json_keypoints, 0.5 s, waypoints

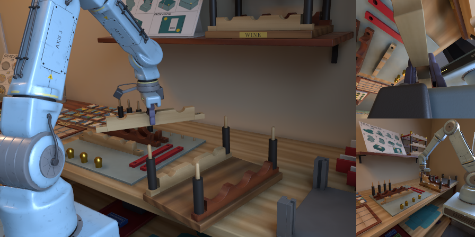R 492 61 171, 0 0 -100, -60 -80 0, 22. Camera -258 -655 492, 74 60 -30, 61 -79 -6
{"arm": {"points": [492.1, 60.7, 290.7, 504.5, 77.6, 170.7, 479.5, 44.5, 170.6]}}

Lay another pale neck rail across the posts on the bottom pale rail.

{"arm": {"points": [490.3, -77.7, 312.8, 491.8, -67.8, 192.8, 488.1, -87.5, 192.8]}}
